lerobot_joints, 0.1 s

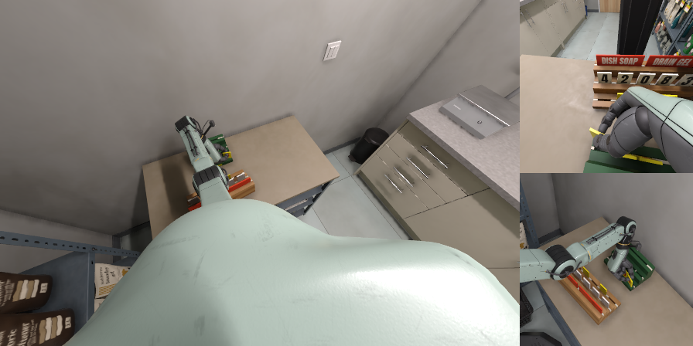R joints -10 43 46 -20 -109 -156, 677 -12 103, 34 -49 -80, -91 3 -40, 0, tips 25 36 149, 27 56 144, 7 43 87, -12 40 81. Torso joints 786. Camera 92 -21 889, 46 -15 -87, -31 -95 0
{"j1.pos": -10.2, "j2.pos": 43.2, "j3.pos": 45.9, "j4.pos": -19.9, "j5.pos": -109.2, "j6.pos": -156.4, "grip.pos": 0, "thumb_x.pos": 25.1, "thumb_y.pos": 35.7, "thumb_z.pos": 149.5, "index_x.pos": 27.0, "index_y.pos": 55.7, "index_z.pos": 144.2, "middle_x.pos": 7.5, "middle_y.pos": 43.3, "middle_z.pos": 86.8, "ring_x.pos": -12.3, "ring_y.pos": 39.9, "ring_z.pos": 80.9, "t1.pos": 786.3}

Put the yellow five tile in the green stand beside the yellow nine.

{"j1.pos": -11.3, "j2.pos": 41.7, "j3.pos": 48.0, "j4.pos": -23.2, "j5.pos": -107.6, "j6.pos": -163.8, "grip.pos": 0, "thumb_x.pos": 26.1, "thumb_y.pos": 38.8, "thumb_z.pos": 148.8, "index_x.pos": 26.8, "index_y.pos": 53.2, "index_z.pos": 143.1, "middle_x.pos": 7.5, "middle_y.pos": 43.3, "middle_z.pos": 86.7, "ring_x.pos": -12.2, "ring_y.pos": 39.9, "ring_z.pos": 80.8, "t1.pos": 786.3}
